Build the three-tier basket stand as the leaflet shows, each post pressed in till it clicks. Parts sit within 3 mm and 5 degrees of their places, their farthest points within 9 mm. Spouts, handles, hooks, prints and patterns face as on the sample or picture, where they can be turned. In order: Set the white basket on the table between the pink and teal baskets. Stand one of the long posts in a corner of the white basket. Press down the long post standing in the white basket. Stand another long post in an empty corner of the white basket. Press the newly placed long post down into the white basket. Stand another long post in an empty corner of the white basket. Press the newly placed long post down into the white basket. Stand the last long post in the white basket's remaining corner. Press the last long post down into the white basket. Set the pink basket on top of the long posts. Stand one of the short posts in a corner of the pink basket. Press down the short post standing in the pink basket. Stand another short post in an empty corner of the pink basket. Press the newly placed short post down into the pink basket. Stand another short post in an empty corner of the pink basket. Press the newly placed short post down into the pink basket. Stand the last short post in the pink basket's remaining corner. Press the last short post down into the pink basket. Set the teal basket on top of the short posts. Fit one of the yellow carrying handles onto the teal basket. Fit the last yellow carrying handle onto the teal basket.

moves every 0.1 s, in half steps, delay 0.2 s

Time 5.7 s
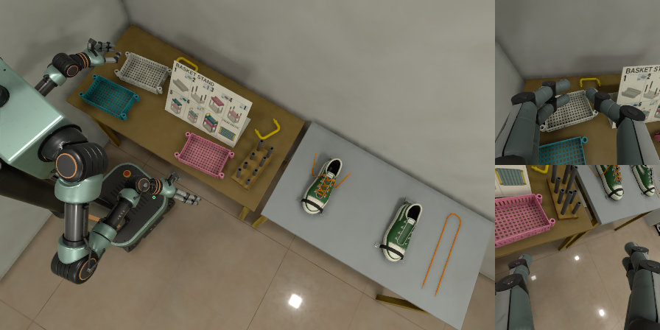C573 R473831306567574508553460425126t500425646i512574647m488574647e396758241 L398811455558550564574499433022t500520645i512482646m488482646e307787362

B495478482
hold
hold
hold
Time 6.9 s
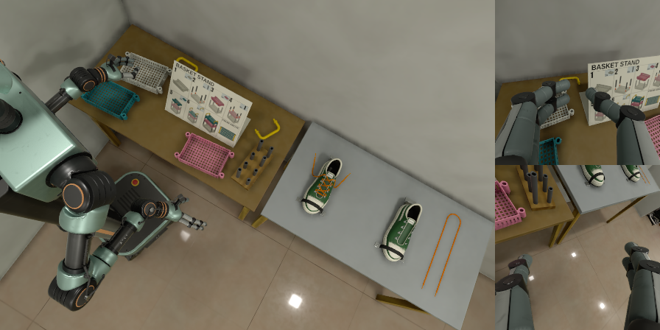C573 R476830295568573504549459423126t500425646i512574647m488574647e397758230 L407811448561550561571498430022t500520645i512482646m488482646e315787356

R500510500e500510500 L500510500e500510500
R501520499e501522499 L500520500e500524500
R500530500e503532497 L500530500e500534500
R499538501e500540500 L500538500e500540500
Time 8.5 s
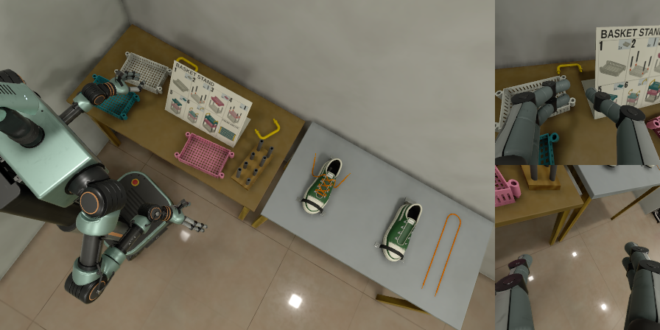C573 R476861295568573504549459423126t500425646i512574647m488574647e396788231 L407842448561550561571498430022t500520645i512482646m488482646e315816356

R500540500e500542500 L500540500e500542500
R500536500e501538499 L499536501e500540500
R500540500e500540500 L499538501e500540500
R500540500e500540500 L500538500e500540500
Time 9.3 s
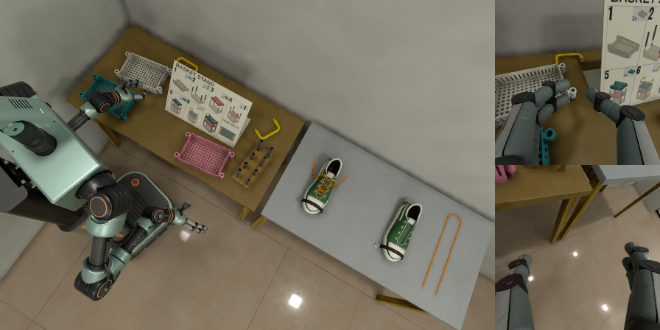C573 R476879295568573504549459423126t500425646i512574647m488574647e396806231 L407860448561550561571498430022t500520645i512482646m488482646e315834356

R500516500e506522494 L500514500e500526500
hold
hold
hold
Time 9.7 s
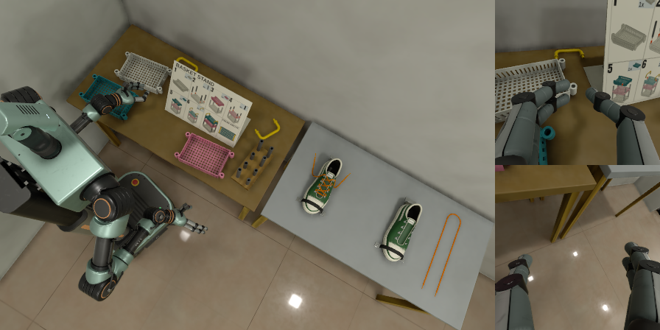C573 R476883295568573504549459423126t500425646i512574647m488574647e397811230 L407863448561550561571498430022t500520645i512482646m488482646e315839356

hold
L497502503
L492504523492498503500
L485506547483496506500
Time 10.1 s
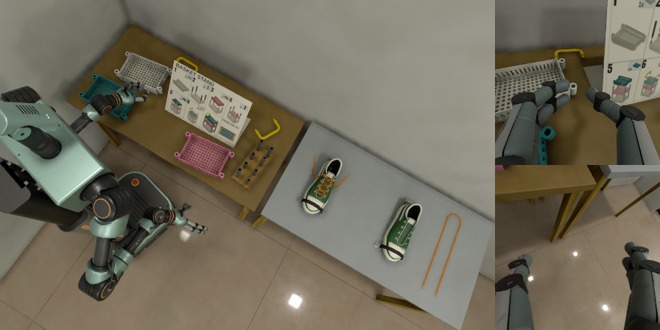C573 R476883295568573504549459423126t500425646i512574647m488574647e397811230 L407863448561550561571498430022t500520645i512482646m488482646e315839357

L476508569476494510500
L471508584470492510500
L465504589468490513500
L462502584468490513500
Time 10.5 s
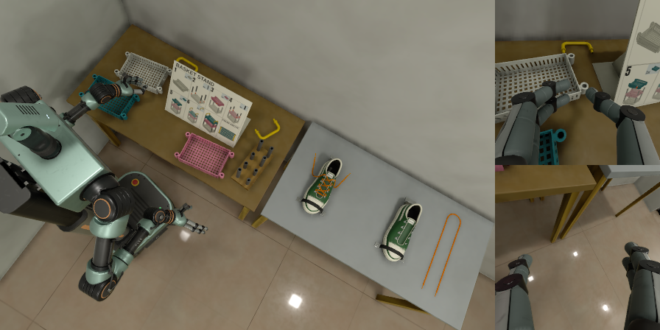C573 R476883295568573504549459423126t500425646i512574647m488574647e397811230 L402865462556563554575490434022t500520645i512482646m488482646e307839382

L458502579468490513500
L456504575466490514500
L455506568466490514500
L453510564466490511500
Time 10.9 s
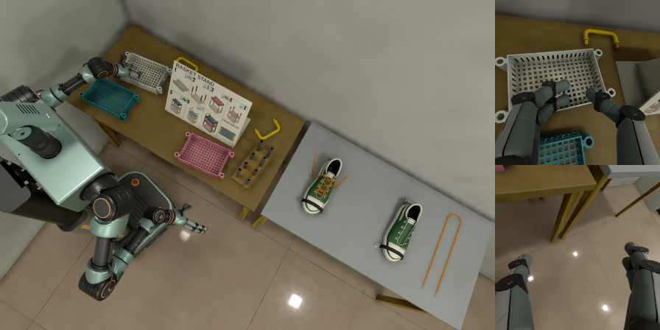C573 R476883295568573504549459423126t500425646i512574647m488574647e397811230 L391867481543582537581482445022t500520645i512482646m488482646e304830409

L448518561466490511500
L446526557468490513500
L445534552468490513500
L449538545472492511500
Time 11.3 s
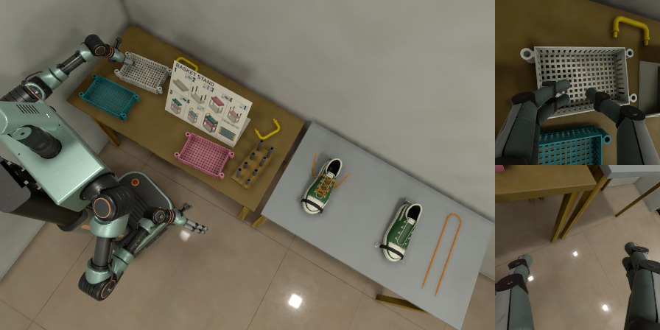C573 R476883295568573504549459423126t500425646i512574647m488574647e397811230 L381871493535592520586477455022t500520645i512482646m488482646e307823423

L459534533479494510500
L472526520486494506500
L483512509493496504500
hold
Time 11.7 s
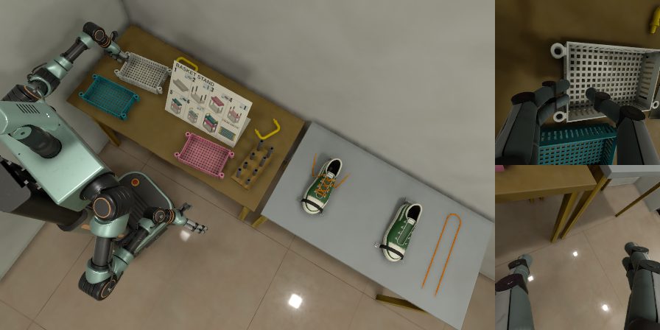C573 R476883295568573504549459423126t500425646i512574647m488574647e397811230 L372879500528596505590475464022t500520645i512482646m488482646e315820429

hold
hold
hold
hold
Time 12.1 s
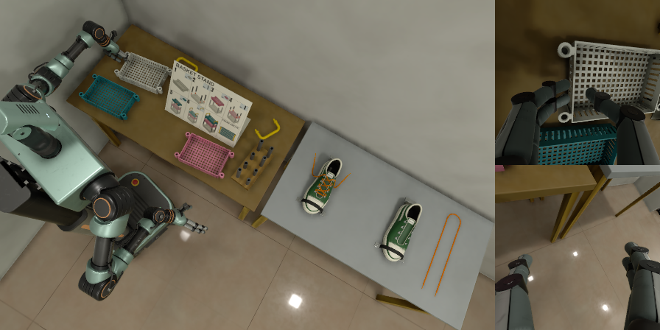C573 R476883295568573504549459423126t500425646i512574647m488574647e397811230 L371879501527596504591476465022t500520645i512482646m488482646e316820429

L500498497
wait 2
L500514497
L500534497
L500542500
L500544500
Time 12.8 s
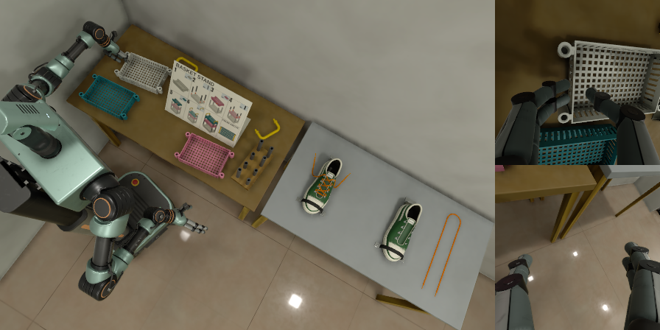C573 R476883295568573504549459423126t500425646i512574647m488574647e397811230 L371882500527596504591476465022t500520645i512482646m488482646e317821429

L499540499
L499532499
L500518497
hold
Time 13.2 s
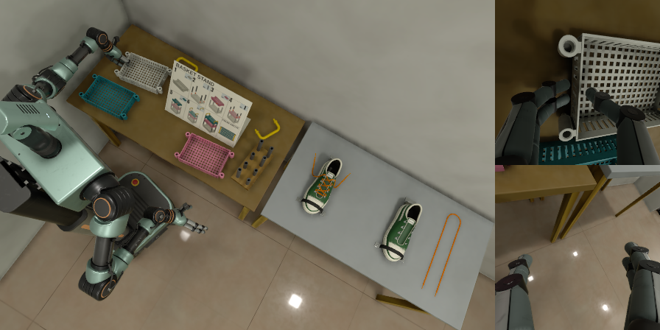C573 R476883295568573504549459423126t500425646i512574647m488574647e397811230 L371891500527596504590476465022t500520645i512482646m488482646e321823428

L499498499
Lt500496500i500504500m500504500
Lt500495500
Lt500495500i500505500m500505500
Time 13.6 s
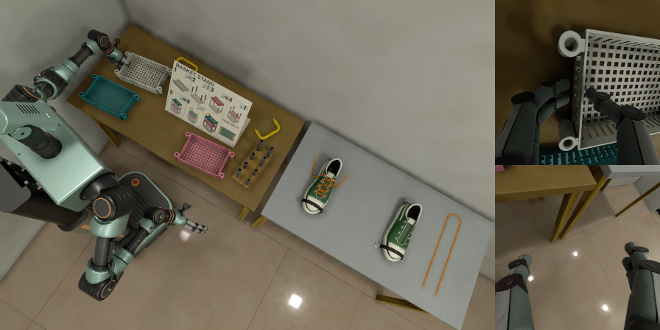C573 R476883295568573504549459423126t500425646i512574647m488574647e397811230 L371893500527596504590476465020t500519645i512482646m488482646e321823428

Lt500495500i500505500m500505500
Lt500495500i500504500m500504500
Lt500495500i500505500m500505500
Lt500495500i500505500m500505500
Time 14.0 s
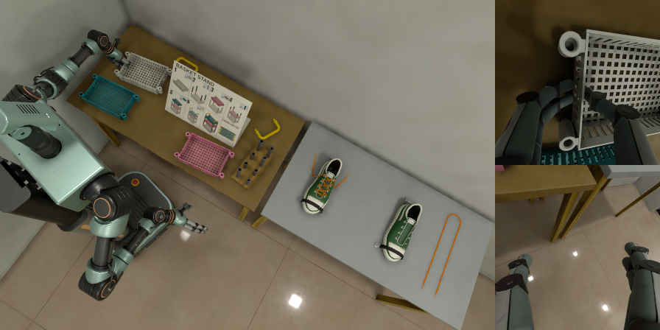C573 R476883295568573504549459423126t500425646i512574647m488574647e397811230 L371893500527596504591476465008t500513645i512488646m488488646e321823428

Lt500495500i500505500m500505500
Lt500499500i500505500m500502500
Lt500494497i500504498m500504498
Lt500483491i500512494m500513494
Lt500473483i500520489m500521489
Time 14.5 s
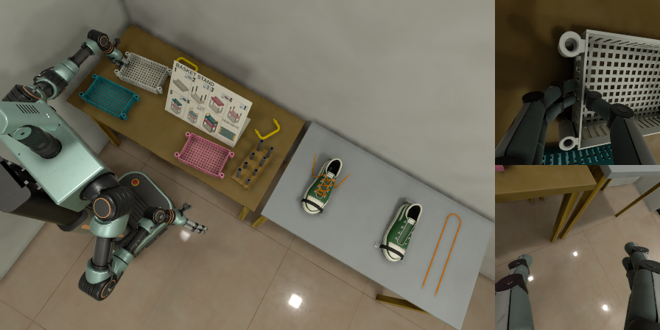C573 R476883295568573504549459423126t500425646i512574647m488574647e397811230 L371893500527596504591476465001t500510646i512492647m488491647e321823428

Lt500471481i500522488m500523488
L500492497m500523488
L500474497
L499454499m500522488
L500442500
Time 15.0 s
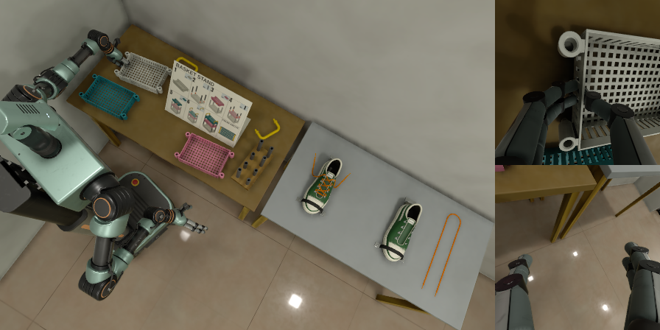C573 R476883295568573504549459423126t500425646i512574647m488574647e397811230 L371892500527596504591477465000t500508645i512494646m488493646e320823428

L500438497499502499500
L497436489494506500500
L497432475490512501500
L497428455484520501500
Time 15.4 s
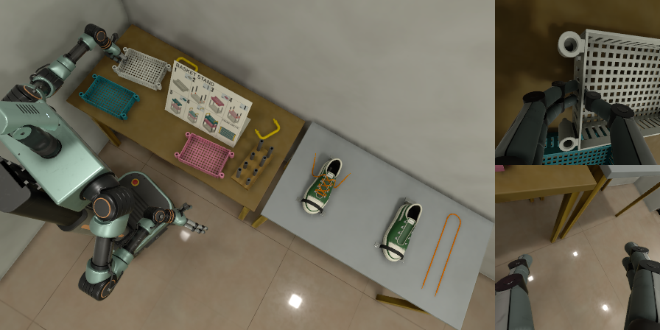C573 R476883295568573504549459423126t500425646i512574647m488574647e397811230 L371878499526596502590476463000t500508645i512494646m488493646e315820430

L496426436479526504500
L503436418479530507500
L513458405480530506500
L525486398482524504500
